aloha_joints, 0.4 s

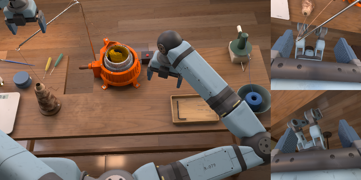R joints 82 75 -63 116 102 -108 -118, 465 -441 1108, -6 7 -100, -34 -94 -5, 94. L joints 115 14 -95 75 -67 98 -118, 628 28 1228, 0 0 -100, 0 -100 0, 94. Torso joints 249. Camera -175 -382 2021, 55 4 -84, -2 -100 -6
[2.013, 0.243, -1.656, 1.308, -1.162, 1.704, -2.066, 1.00, 1.424, 1.311, -1.100, 2.016, 1.777, -1.880, -2.055, 1.00, 0.249]

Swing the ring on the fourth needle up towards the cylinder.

[2.013, 0.243, -1.656, 1.308, -1.162, 1.704, -2.066, 1.00, 1.410, 1.168, -1.116, 1.883, 1.701, -1.879, -2.058, 0.79, 0.249]
